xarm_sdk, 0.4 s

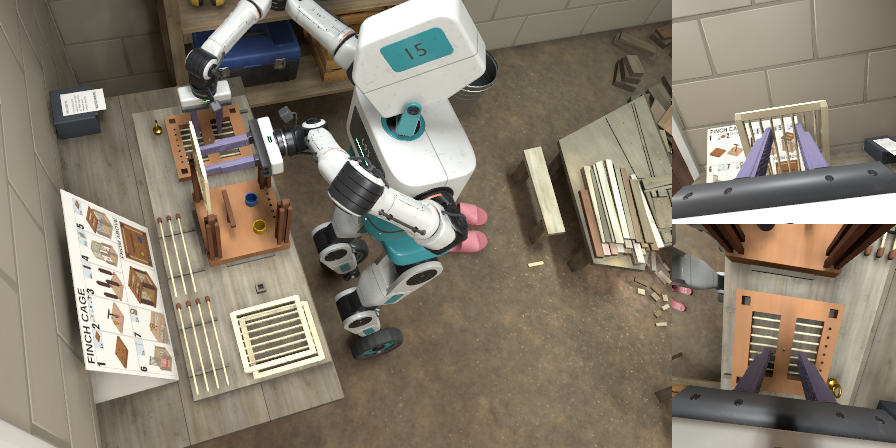R 460 -320 952, 0 0 -100, 100 -1 0, 50. L 517 -50 1205, 100 -2 -8, -2 -100 -1, 42. Base. Camera 612 706 2328, -26 -41 -87, -94 32 12
right.set_servo_cartesian([459.8, -319.6, 952.0, -179.9, -0.2, 89.3])
right.set_gripper_position(329)
left.set_servo_cartesian([517.0, -50.2, 1204.7, -176.4, -85.3, -4.5])
left.set_gripper_position(277)
base.move(0.0, 0.0, 0.0)

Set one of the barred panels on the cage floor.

left.set_servo_cartesian([517.2, -50.6, 1162.4, -176.4, -85.3, -4.5])
left.set_gripper_position(211)
base.move(0.1, 0.0, 0.0)
